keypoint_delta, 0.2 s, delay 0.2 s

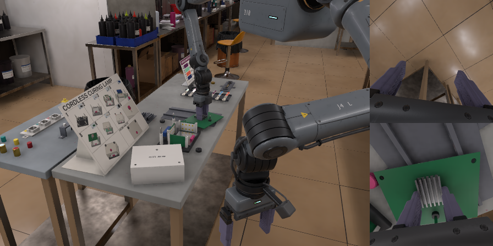R 90 664 1435, 1 100 0, 62 -1 78, 39. L 137 527 516, 0 100 0, -91 0 -41, 94. Base. Camera 693, 0 44 90, 100 0 0

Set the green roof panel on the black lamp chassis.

R487421476527500531475500472
